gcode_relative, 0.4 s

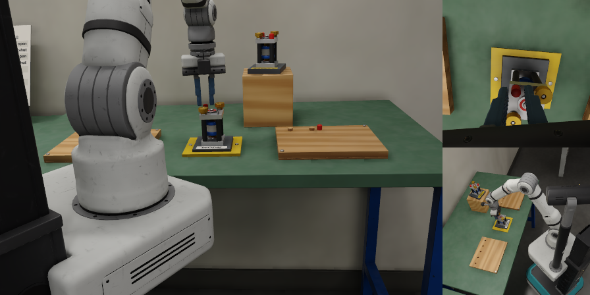R 514 216 125, 0 0 -100, 70 -72 0, 22. Base. Camera -334 -542 383, 72 61 -33, 63 -78 -4

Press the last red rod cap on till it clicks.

G91 G1 X38.8 Y-38.5 Z36.9 A0.0 B0.0 C12.2 S25.7
